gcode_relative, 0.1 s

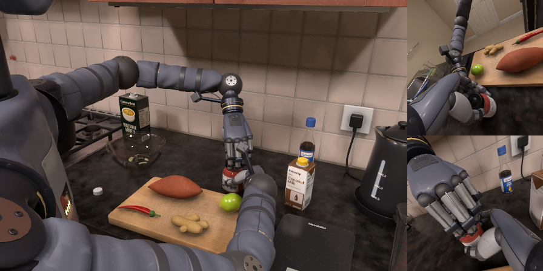R 542 290 34, -36 77 -53, 91 42 0, 52, tips 16 13 125, 24 80 125, 6 80 126, -10 43 56, -22 42 51. L 529 295 92, 0 -1 -100, 18 98 -1, 41, tips 14 -17 124, 21 -70 125, 4 -75 125, -13 -69 122, -28 -69 109. Camera 196 -504 541, 28 88 -39, 95 -30 0

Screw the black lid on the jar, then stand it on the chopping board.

T1 G91 G1 X0.0 Y0.0 Z0.0 A0.0 B0.0 C0.0 S37.3
T2 G91 G1 X0.0 Y0.0 Z0.0 A-0.2 B-0.1 C-2.8 S26.2
